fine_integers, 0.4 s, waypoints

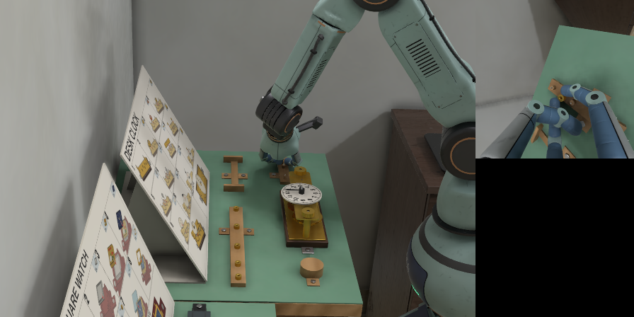R 309 -273 829, -11 -66 -74, 13 73 -67, 25, tips 0 28 102, 17 10 147, -12 7 148. Base. Camera 470 1387 1687, -3 -89 -46, -100 2 4
30932,-27339,82860,-2478,-28730,11088,2499,0,2826,10195,1663,1009,14699,-1197,681,14798,0,0,0

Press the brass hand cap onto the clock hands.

30935,-27339,82862,-2474,-28725,11087,2154,0,2848,10272,1702,1043,14695,-790,478,14691,5,8,3
